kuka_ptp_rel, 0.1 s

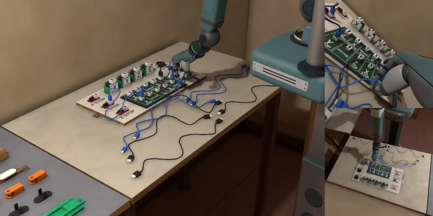R joints -5 58 114 -32 -3, 573 55 68, 5 -2 -100, 99 12 5, 1, tips 14 34 125, 16 56 126, 7 45 63. Torso joints 836. Base. Camera -654 1175 867, 67 -56 -49, -65 -76 -1

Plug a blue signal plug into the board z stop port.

PTP_REL {A1 -0.81, A2 -0.37, A3 -0.37, A4 0.21, A5 -3.31}
GRIP(0.0)
